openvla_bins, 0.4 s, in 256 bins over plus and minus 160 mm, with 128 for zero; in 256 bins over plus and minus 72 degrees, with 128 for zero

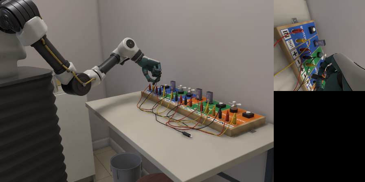R 94 -41 1187, 35 90 -25, 77 -12 63, 0, tips 17 35 106, 20 56 108, 7 45 63, -10 43 56, -22 42 51. Base. Camera 1261, -5 -96 -28

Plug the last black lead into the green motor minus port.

165 144 123 108 148 107 1 128 128 128 128 128 128 128 128 128 128 128 128 128 128 128 128 128 128
